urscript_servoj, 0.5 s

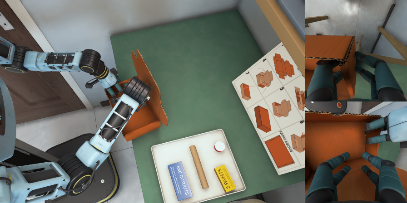R joints 26 0 -28 85 33 -93 -54, 479 13 99, 2 42 -91, 4 91 42, 27, tips 19 -22 131, 19 22 131, -19 21 131, -19 -22 131. L joints 3 15 -30 106 11 -85 -58, 431 115 27, 27 -10 -96, 2 100 -9, 4, tips 19 3 126, 19 -18 128, -19 -17 128, -19 2 127. Torso joints 763. Base. Camera 411 -405 901, 14 41 -90, 92 -40 -4
servoj([0.4465, -0.0038, -0.4935, 1.4819, 0.5758, -1.6280, -0.9387]) # right
rq_move(193) # right
set_thumb([0.019, -0.022, 0.131]) # right
set_index([0.019, 0.022, 0.131]) # right
set_middle([-0.019, 0.021, 0.131]) # right
set_ring([-0.019, -0.022, 0.131]) # right
servoj([0.0564, 0.2638, -0.5150, 1.8587, 0.1953, -1.4828, -1.0116]) # left
rq_move(246) # left
set_thumb([0.019, 0.003, 0.126]) # left
set_index([0.019, -0.018, 0.128]) # left
set_middle([-0.019, -0.017, 0.128]) # left
set_ring([-0.019, 0.002, 0.127]) # left
set_torso([0.763])
set_base([0.000, 0.000, 0.0000])

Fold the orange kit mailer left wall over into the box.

servoj([0.5309, -0.1534, -0.5760, 1.2786, 0.4914, -1.5256, -0.8450]) # right
rq_move(199) # right
set_thumb([0.019, -0.020, 0.132]) # right
set_index([0.019, 0.021, 0.131]) # right
set_ring([-0.019, -0.021, 0.131]) # right
servoj([0.0575, 0.2634, -0.5160, 1.8581, 0.1952, -1.4840, -1.0118]) # left
rq_move(223) # left
set_thumb([0.019, 0.008, 0.129]) # left
set_index([0.019, -0.023, 0.129]) # left
set_middle([-0.019, -0.015, 0.128]) # left
set_ring([-0.019, 0.001, 0.127]) # left
set_base([0.000, 0.000, -0.0002])
